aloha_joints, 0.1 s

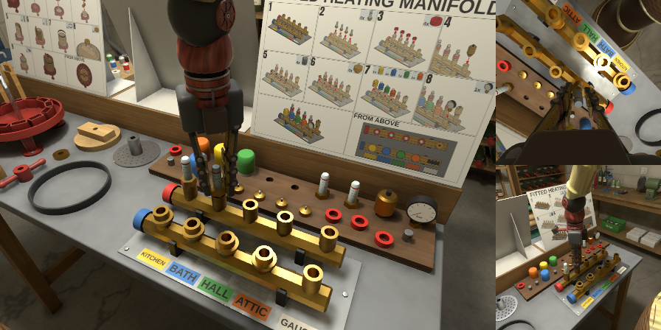R joints 22 13 39 98 0 30 130, 494 -186 960, 0 0 -100, -46 89 0, 25. Torso joints 325. Base. Camera 86 -332 1322, 78 17 -60, 21 -98 -2
[0.384, 0.232, 0.681, 1.709, 0.005, 0.517, 2.272, 0.19, 0.325, 0.000, 0.000, 0.000]

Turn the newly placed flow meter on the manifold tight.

[0.384, 0.233, 0.680, 1.707, 0.006, 0.519, 2.382, 0.27, 0.325, 0.000, 0.000, 0.000]
